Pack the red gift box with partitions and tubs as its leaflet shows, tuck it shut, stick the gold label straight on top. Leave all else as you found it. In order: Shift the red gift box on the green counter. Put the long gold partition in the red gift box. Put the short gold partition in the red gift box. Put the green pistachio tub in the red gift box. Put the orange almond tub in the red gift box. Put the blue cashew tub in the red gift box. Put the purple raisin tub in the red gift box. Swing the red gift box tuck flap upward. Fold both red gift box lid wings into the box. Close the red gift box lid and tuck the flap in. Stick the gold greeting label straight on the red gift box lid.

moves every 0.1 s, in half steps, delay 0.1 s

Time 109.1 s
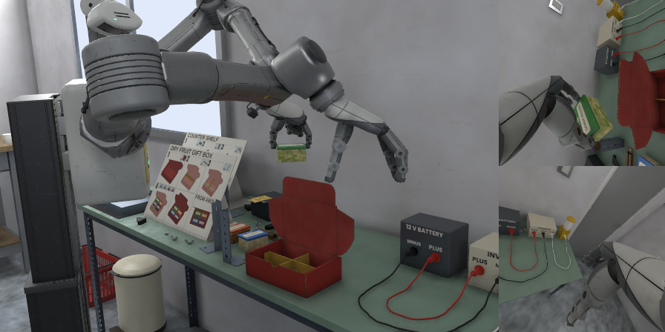C513 R550559484500600500600500491104t509490633i525612635m507613635r489613631e458508425 L527567612502589546400500505052t511496634i517403636m507452568r489454560e477469655

L486498477498538500500t499486500
L486498477498538500500t499486500
L486498477500538500500t499486500
L486498477500538500500t499486500
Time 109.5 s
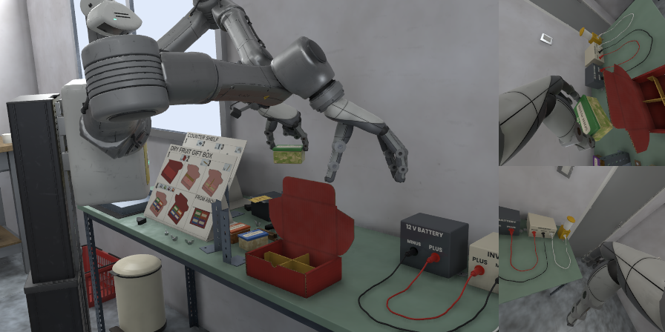C513 R550559484500600500600500491104t509490633i525612635m507613635r489613631e458508425 L524567606515589543406500533052t511496634i517403636m507452568r489454560e474468659

L486498477498536500500t499486500
L484502477498536500500t499486500
L486512479498536500500t499486500
L486546481498532500500t500486500
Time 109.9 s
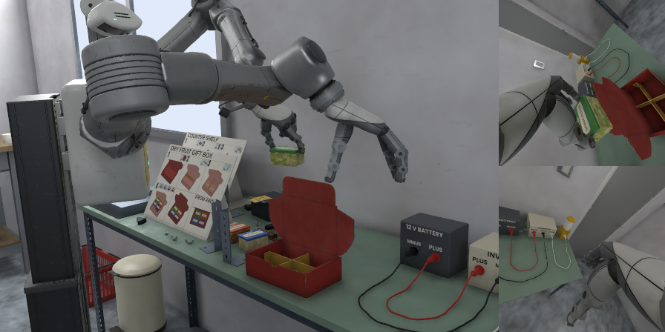C513 R550559484500600500600500491104t509490633i525612635m507613635r489613631e458508425 L522568600527589537419500558052t511496634i517403636m507452568r489454560e472469664

L489578485500526500500t500486500
L491598491500516500500t500486500
L496606496t500486500
L494608499t500486500e559594489
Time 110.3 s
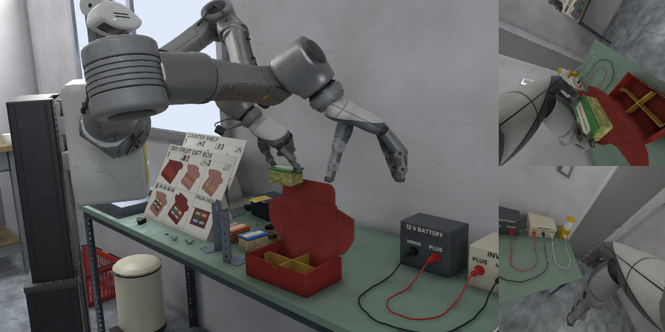C513 R550559484500600500600500491104t509490633i525612635m507613635r489613631e458508425 L521583596533589531432500573052t511496634i517403636m507452568r489454560e481480665

L492608501t500486500e553596487
L492600501t500486500e543594490
L494590501t500486500e535590489
L496576500t500486500
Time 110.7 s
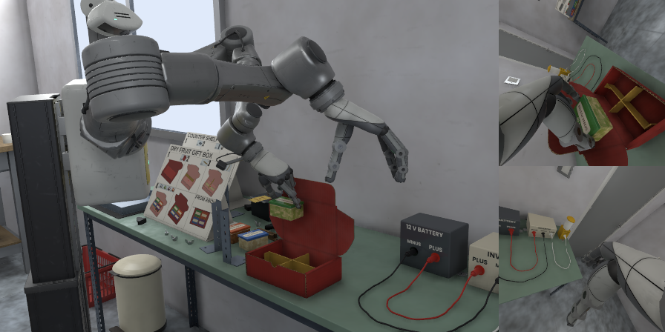C513 R550559484500600500600500491104t509490633i525612635m507613635r489613631e458509425 L520606596533589531432500573052t511496634i517403636m507452568r489454560e492500662

L496558500t500486500
L496538500t500486500
L496522500t500486500
L496508502t500486500
